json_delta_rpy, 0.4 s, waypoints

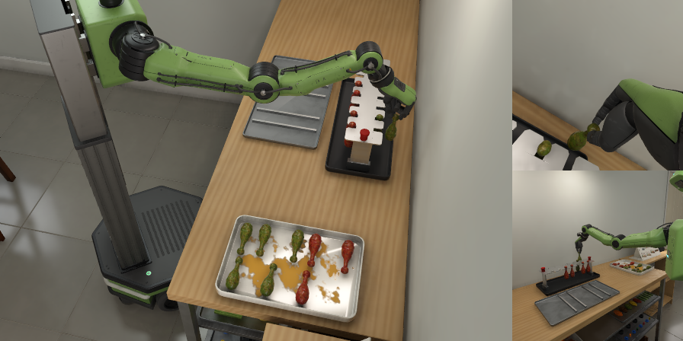R 709 -490 200, 1 -1 -100, 79 -61 1, 4, tips 16 32 124, 17 59 126, 6 45 62, -10 43 56. Base. Camera -93 -1353 1200, 26 62 -74, 92 -40 -1

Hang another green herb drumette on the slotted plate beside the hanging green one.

{"arm": {"position": {"x": -17.3, "y": 12.7, "z": -44.2}, "rotation": {"roll": -0.5, "pitch": -0.3, "yaw": -3.5}, "grip": 0.00, "thumb": {"thumb_x": 4.5, "thumb_y": 27.0, "thumb_z": -11.0}, "index": {"index_x": 4.0, "index_y": -26.0, "index_z": -12.0}, "middle": {"middle_x": -0.1, "middle_y": 0.0, "middle_z": 0.8}, "ring": {"ring_x": 0.0, "ring_y": 0.0, "ring_z": -0.1}}}
